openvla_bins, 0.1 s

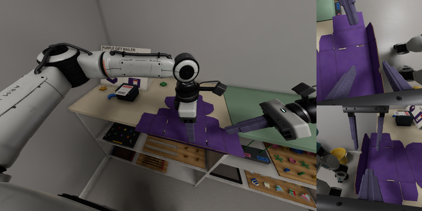R 269 93 398, -73 40 55, 29 -54 79, 0. L 136 99 426, 26 76 59, -28 65 -71, 75. Base. Head 15 42. Camera 1330, 0 -74 -67

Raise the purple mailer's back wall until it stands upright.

138 122 136 116 122 137 0 128 136 130 128 125 130 150 128 128 128 128 128
